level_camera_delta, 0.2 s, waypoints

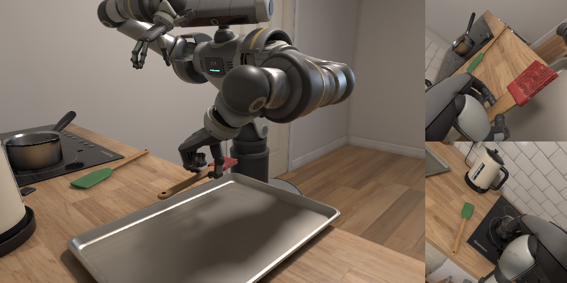R -171 53 963, 0 100 0, -72 0 -69, 81, tips 13 -10 103, 18 89 104, 3 90 105, -11 90 102, -24 88 86. L -23 244 565, -1 100 0, 79 1 -61, 7, tips 15 -25 90, 15 -52 91, 5 -38 52, -8 -34 48, -18 -34 44. Camera 307, -1 29 96, 100 3 0

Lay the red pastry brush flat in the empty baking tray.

R500500500 L532505461500495500493t503479488i505522485m500500500r500500501l500500500
